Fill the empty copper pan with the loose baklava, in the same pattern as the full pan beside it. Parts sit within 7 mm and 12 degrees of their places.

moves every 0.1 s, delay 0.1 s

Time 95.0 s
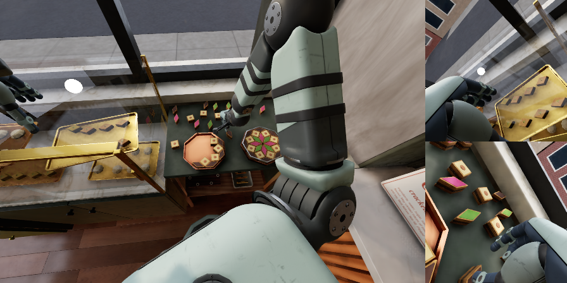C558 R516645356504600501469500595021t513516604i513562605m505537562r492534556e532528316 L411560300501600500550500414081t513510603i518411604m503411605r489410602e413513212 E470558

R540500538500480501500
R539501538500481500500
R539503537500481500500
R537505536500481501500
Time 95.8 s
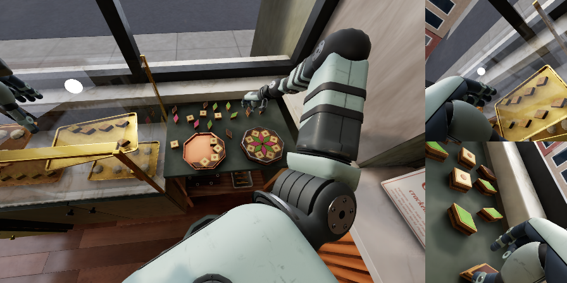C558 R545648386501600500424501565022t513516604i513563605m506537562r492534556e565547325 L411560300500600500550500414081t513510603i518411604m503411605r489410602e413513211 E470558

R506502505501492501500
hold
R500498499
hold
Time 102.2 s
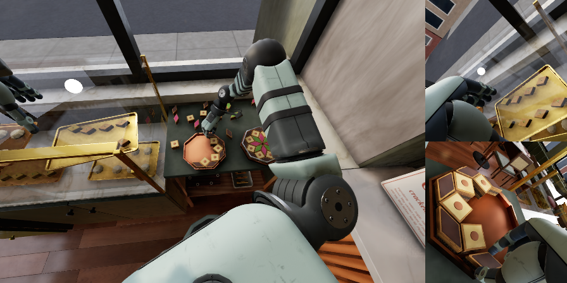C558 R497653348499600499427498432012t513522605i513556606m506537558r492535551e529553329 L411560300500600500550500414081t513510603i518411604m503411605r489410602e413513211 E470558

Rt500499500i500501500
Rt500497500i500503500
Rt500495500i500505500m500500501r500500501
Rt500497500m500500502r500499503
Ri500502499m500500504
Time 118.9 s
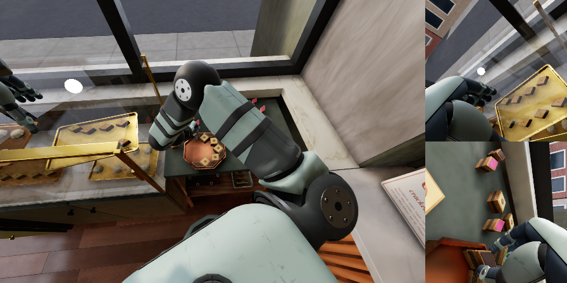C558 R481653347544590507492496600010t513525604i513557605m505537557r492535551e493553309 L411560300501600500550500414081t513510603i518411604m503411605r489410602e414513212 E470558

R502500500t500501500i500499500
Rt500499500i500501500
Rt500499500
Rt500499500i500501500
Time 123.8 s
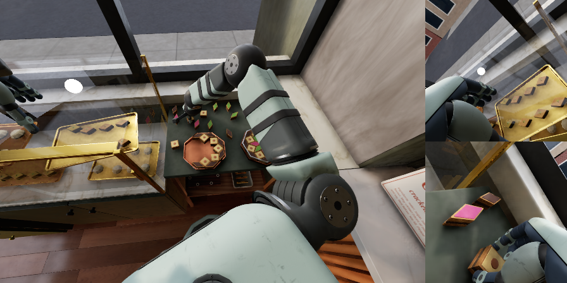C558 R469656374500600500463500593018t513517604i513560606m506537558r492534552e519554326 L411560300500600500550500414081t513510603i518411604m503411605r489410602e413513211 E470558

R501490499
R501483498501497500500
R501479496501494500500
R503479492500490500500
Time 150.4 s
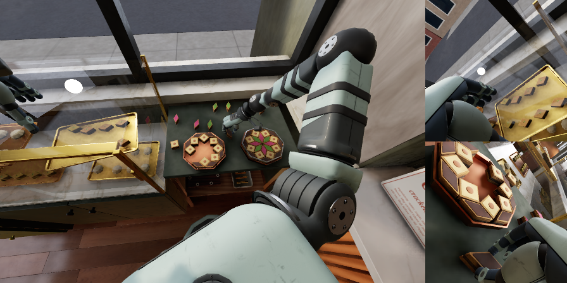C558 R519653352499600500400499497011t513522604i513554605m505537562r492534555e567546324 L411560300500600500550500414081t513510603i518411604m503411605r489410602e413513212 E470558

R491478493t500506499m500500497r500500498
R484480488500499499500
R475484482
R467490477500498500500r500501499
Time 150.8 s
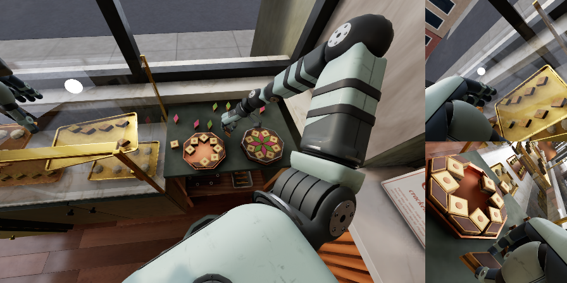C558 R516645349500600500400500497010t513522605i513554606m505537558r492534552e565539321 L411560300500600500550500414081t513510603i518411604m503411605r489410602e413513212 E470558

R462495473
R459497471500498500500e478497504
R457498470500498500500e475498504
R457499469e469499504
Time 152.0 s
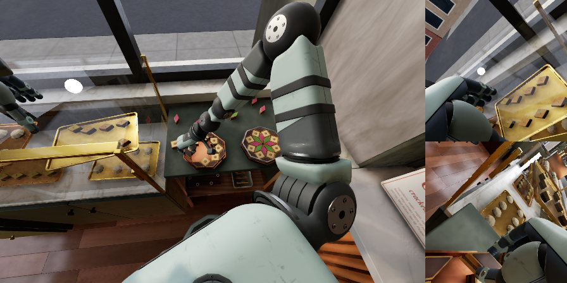C558 R473645320500600500401500490010t512522604i513554606m505537558r492535551e535537323 L411560300500600500550500414081t513510603i518411604m503411605r489410602e413513212 E470558

hold
hold
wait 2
R501499500
R502500500
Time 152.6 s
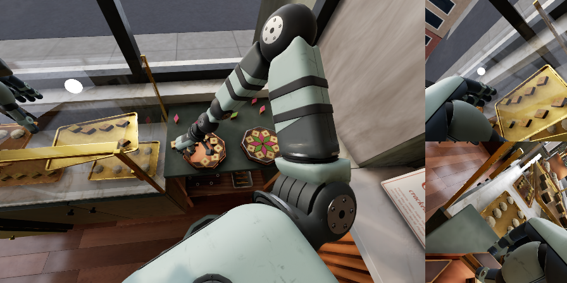C558 R473646319500600500401500490010t512522604i513554606m505537558r492535551e534537323 L411560300500600500550500414081t513510603i518411604m503411605r489410602e413513212 E470558

hold
Rt501505499i500495498
hold
hold
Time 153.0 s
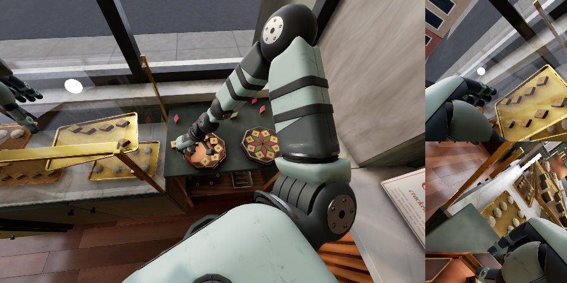C558 R473646320500600500401500490010t512522605i513554606m505537558r492535551e534537323 L411560300500600500550500414081t513510603i518411604m503411605r489410602e413513212 E470558

R500500499501500501500
R500502499501501502500
R502506499500500502500
R503509499500498501500
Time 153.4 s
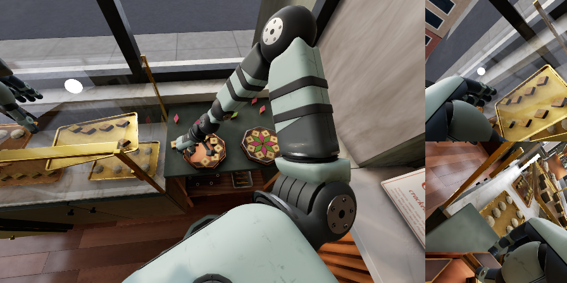C558 R473647320498600500400498490010t513522605i513554605m505537558r492535551e534538324 L411560300500600500550500414081t513510603i518411604m503411605r489410602e413513212 E470558

R503510499
R501511499
R499509500500503500500
R498506501500505500500
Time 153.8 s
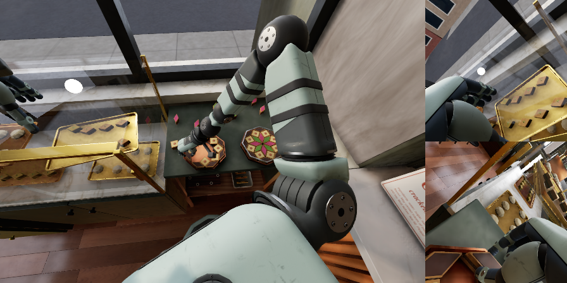C558 R473651320498600500401498489010t513522605i513554605m505537558r492535551e534542326 L411560300500600500550500414081t513510603i518411604m503411605r489410602e413513212 E470558

R498503501500505500500
R499502501500503500500t501504499i501496499
Rt500501500i500499500
Rt500499500i500501500
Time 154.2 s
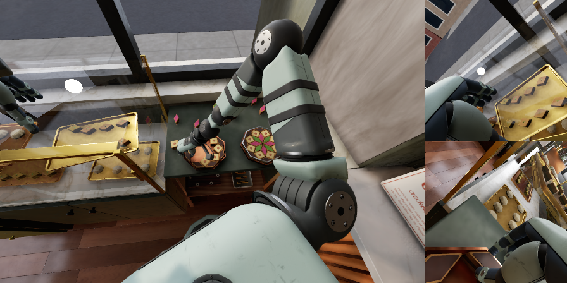C558 R473653320498600500400498495011t513522605i513554605m505537558r492535551e533544326 L411560300500600500550500414081t513510603i518411604m503411605r489410602e413513212 E470558

R500499499
Rt500499500i500501500
Rt500499500i500501500
Rt500497500i500503500
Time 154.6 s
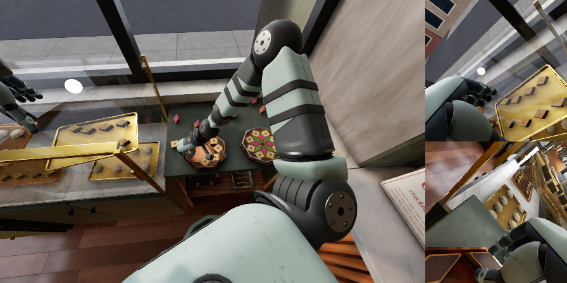C558 R472653320498600500400498495013t513521605i513555606m505537558r492535551e532544326 L411560300500600500550500414081t513510603i518411604m503411605r489410602e413513212 E470558

Rt500496500i500504500
Rt500497500i500504500m500500501r500500501
Rt500499500m500500502r500499502
Rt500501500m500500504r500499503
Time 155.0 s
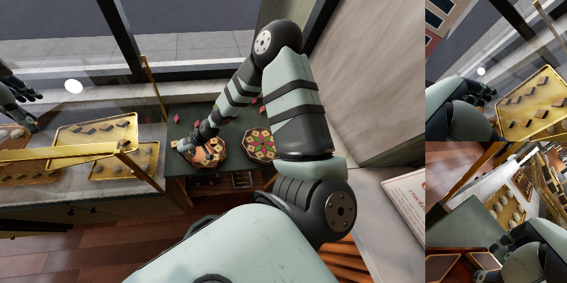C558 R472653320498600500400498495018t513517605i513559606m505537558r492535552e532544326 L411560300500600500550500414081t513510603i518411604m503411605r489410602e413513212 E470558

Rr500499503
hold
Rm500500501
Rm500500501
R501499499
R501494499
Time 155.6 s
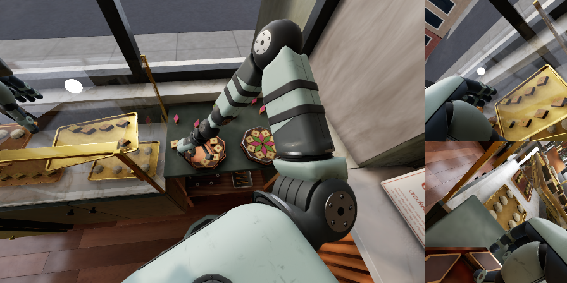C558 R472653320498600500400498495017t513518605i513560606m506536562r492534555e532544326 L411560300500600500550500414081t513510603i518411604m503411605r489410602e413513212 E470558

R499489501t500499500i500501500
R491486509500498500500t500496500i500504500
R480487518500495500500t500493500i500507500
R470494528500490499500
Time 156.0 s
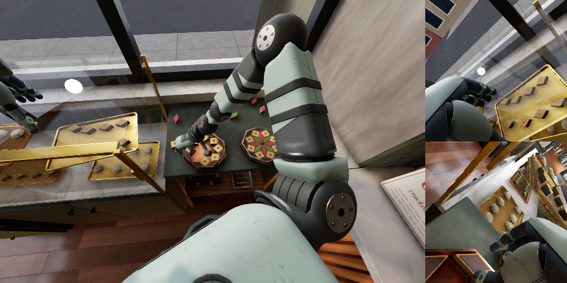C558 R470649323498600500400498493020t513517605i513562606m505537562r492534555e532541325 L411560300500600500550500414081t513510603i518411604m503411605r489410602e413513212 E470558

R466502532500485498500
R473505526500485499500
R483504516500489499500
R493501507501494500500
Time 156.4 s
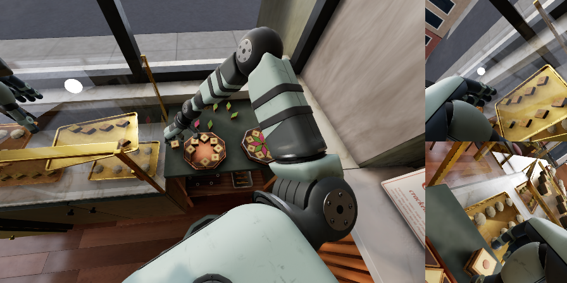C558 R458649334500600500404500474028t513512605i513567606m505537562r492534555e524546325 L411560300501600500550500414081t513510603i518411604m503411605r489410602e414513211 E470558

hold
hold
hold
R500507500
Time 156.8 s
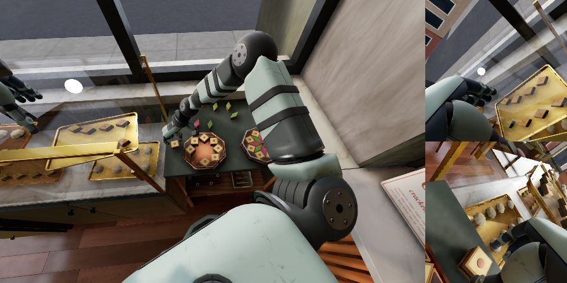C558 R457650336500600500405500470028t513512605i513567606m505537562r492534555e522548326 L411560300500600500550500414081t513510603i518411604m503411605r489410602e413513212 E470558

R500513500t500503500i500498500
R501512499t500506500i500495500
R501506499
Rt500505500i500494500
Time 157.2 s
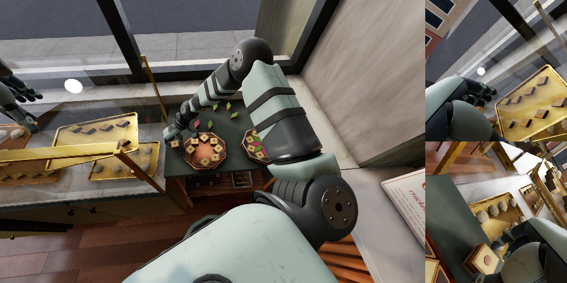C558 R457654336500600500404500470023t513515605i513564606m505537562r492534555e521551326 L411560300501600500550500414081t513510603i518411604m503411605r489410602e413513211 E470558

Rt500505500i500494500
Ri500494500
Rt500503499i500496499
Rt500504499i500495499m500500498r500501498
R500495500m500500497r500500498
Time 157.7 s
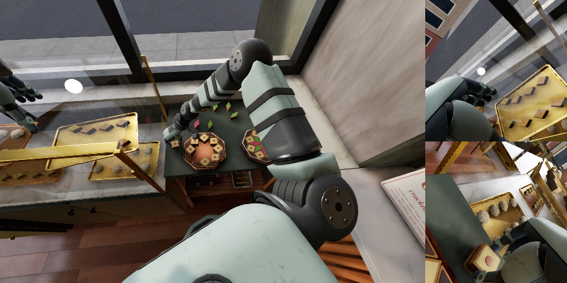C558 R457654336500600500404500470019t513517605i513561606m506537562r492534555e521552327 L411560300500600500550500414081t513510603i518411604m503411605r489410602e413513212 E470558

R501490499r500500497
R503483497i501496499m500500497r500500498
R507480494500502500500
R515479489500505500500
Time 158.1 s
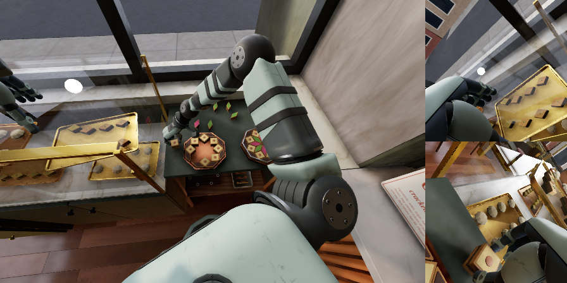C558 R457651335500600500404500470018t513517605i512560606m506537559r492534552e522549326 L411560300500600500550500414081t513510603i518411604m503411605r489410602e413513211 E470558

R524482482500507500500e523478495
R535488474500508500500e529478495
R543495469500509500500
R541501471500509500500
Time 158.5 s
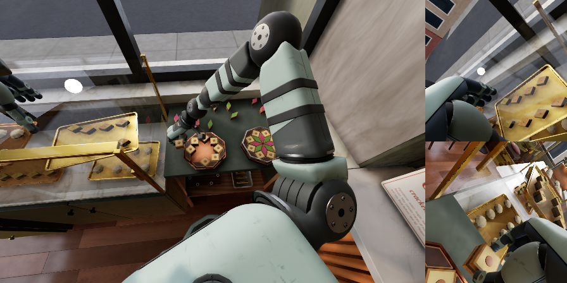C558 R466643329500600500402500479018t512517605i513560605m506537558r492534552e531539323 L411560300501600500550500414081t513510603i518411604m503411605r489410602e414513211 E470558

R532505476499508500500
R521506484499507500500
R512504491500505500500
R506502495
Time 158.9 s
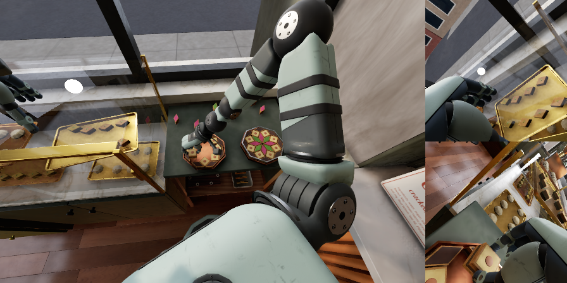C558 R479645319500600500400500492018t512517605i513560605m506537558r492534552e540536323 L411560300500600500550500414081t513510603i518411604m503411605r489410602e413513212 E470558

R502501497500501499500
hold
R500499499500500500500
hold
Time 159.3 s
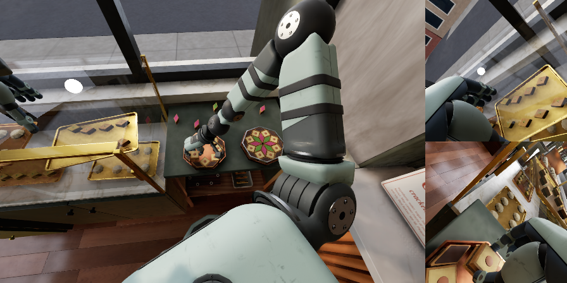C558 R481645318500600500400500494018t512517605i513560605m506537558r492534552e540536323 L411560300500600500550500414081t513510603i518411604m503411605r489410602e413513212 E470558

R500501499501501500500
R500504498501502500500
R500507498
R500508499
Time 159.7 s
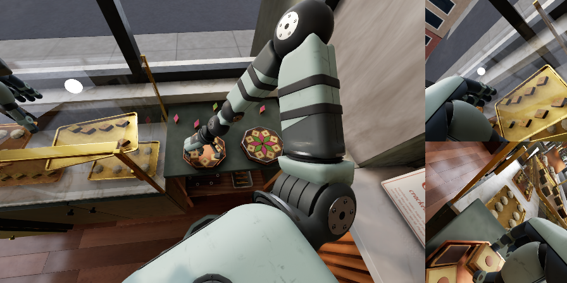C558 R481646318500600501400500496018t512517605i513560605m506537558r492534552e540536323 L411560300500600500550500414081t513510603i518411604m503411605r489410602e413513212 E470558

R499508498
R498506497501500500500
R499504498
R500503498i500497500r500500499
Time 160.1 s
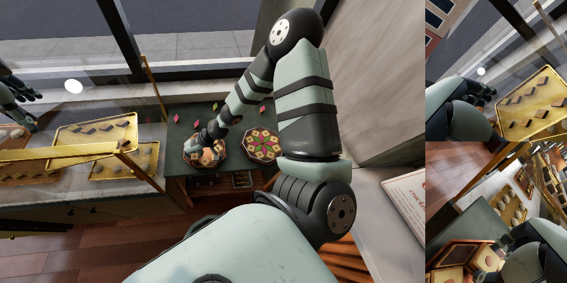C558 R480649318500600501400500496018t512517605i513560605m506537558r492534552e538539325 L411560300500600500550500414081t513510603i518411604m503411605r489410602e413513212 E470558

Rt500501500i500499500
R500500499t500499500i500501500r500500501
Rr500500501
Rt500499500i500501500
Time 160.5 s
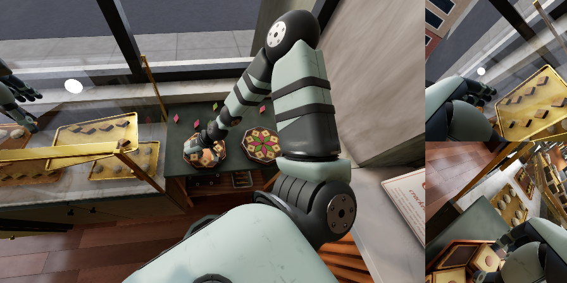C558 R480650317500600501400500496019t512517605i513561605m506537558r492534551e537540325 L411560300500600500550500414081t513510603i518411604m503411605r489410602e413513212 E470558

Rt500499500i500501500
Rt500497500i500504500
Rt500497500
Ri500504500
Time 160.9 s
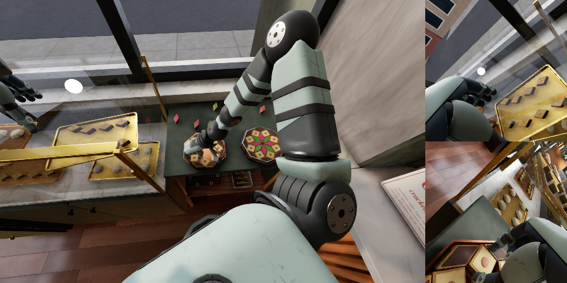C558 R480650317500600501400500496022t512515605i513562605m506537558r492534552e537540325 L411560300500600500550500414081t513510603i518411604m503411605r489410602e413513212 E470558

Ri500503500
hold
hold
hold
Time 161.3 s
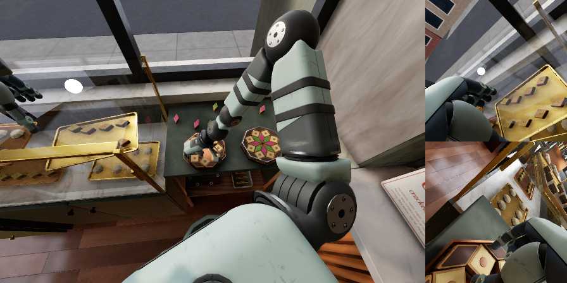C558 R480650317500600501400500496026t512513605i513566605m506537558r492534552e537540325 L411560300500600500550500414081t513510603i518411604m503411605r489410602e413513212 E470558

R501494499
R501488500t500503500i500499500m500500505r500500503
R503485506t501502500
R506487513499501500500t500505499i500495499m500500502r500500501
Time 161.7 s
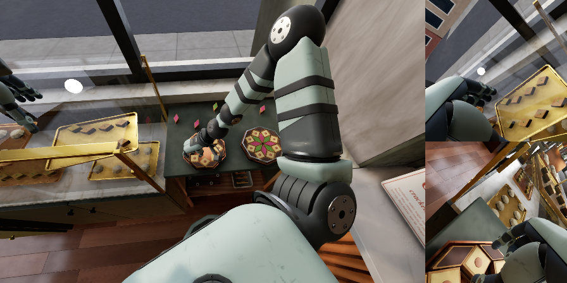C558 R480647318500600502400500496025t512514605i513566605m506536560r492534553e538538324 L411560300500600500550500414081t513510603i518411604m503411605r489410602e413513212 E470558

R510492525499502500500t500501500i500499500m500500501r500500501
R512497535500502500500t500501500i500499500
R515499542500503500500t500504500i500497500m500500499r499500500
R517500546500503500500t501500500i500499500m500500501r500500501
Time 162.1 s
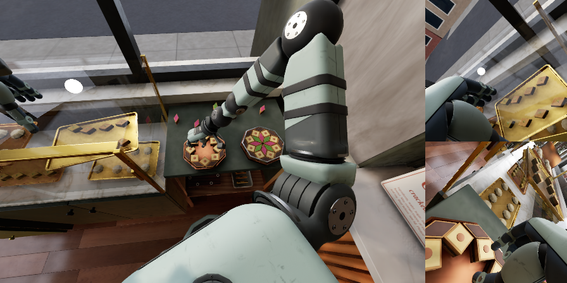C558 R484645330500600501400500498021t512516604i513564605m506536562r492534555e544536323 L411560300500600500550500414081t513510603i518411604m503411605r489410602e413513212 E470558

R517500548500503500500t500503500i500497500m499500500
R517502547500504500500t500498500i500501500m500500501
R517504546500504500500
R516506543500503500500i500501500
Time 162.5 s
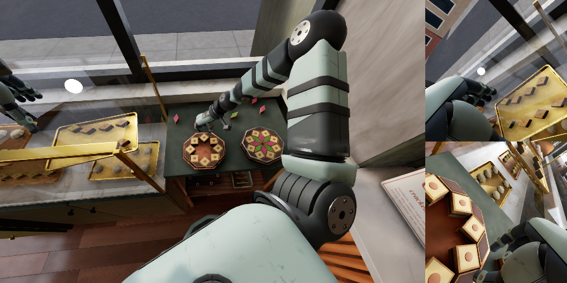C558 R491645350500600501400500504019t513518604i513562605m505536562r492534556e549540325 L411560300500600500550500414081t513510603i518411604m503411605r489410602e413513212 E470558

R513507537500503500500
R510507528500503500500
R507505519500503500500
R504503510
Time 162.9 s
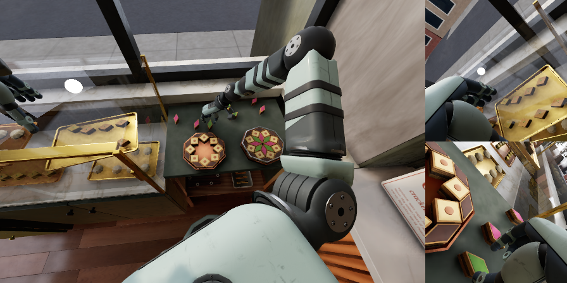C558 R496649365500600500400500507021t513516604i513563605m506536562r492534556e550547328 L411560300500600500550500414081t513510603i518411604m503411605r489410602e413513211 E470558

R502501504
R500500500500501501500
hold
hold
